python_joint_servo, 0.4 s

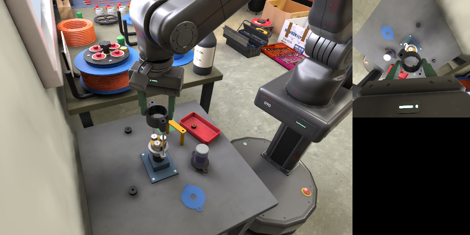R joints 9 44 75 0 61 -49, 599 -148 912, 1 0 -100, 65 -76 0, 57. Torso joints 429. Base. Camera 818 179 1265, -47 -55 -69, -78 62 4
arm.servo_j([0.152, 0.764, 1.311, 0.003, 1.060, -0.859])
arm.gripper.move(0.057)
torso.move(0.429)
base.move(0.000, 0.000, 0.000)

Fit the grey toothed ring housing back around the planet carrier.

arm.servo_j([0.152, 0.835, 1.343, 0.003, 0.956, -0.860])
arm.gripper.move(0.047)
